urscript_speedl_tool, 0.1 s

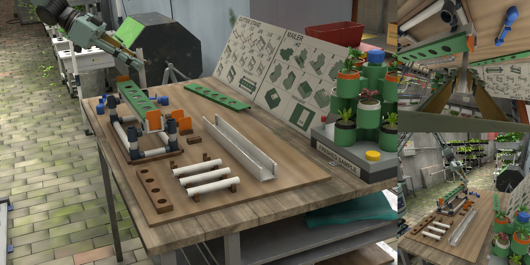R -243 405 1594, 81 58 -14, 17 0 99, 20. Base. Camera 628, -3 39 92, 100 7 0

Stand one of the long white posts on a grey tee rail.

speedl(in_tool([0.017, 0.000, 0.012, 0.00, 0.00, 0.00]), a=5)
rq_move(255)
set_base([0.000, 0.000, 0.00])
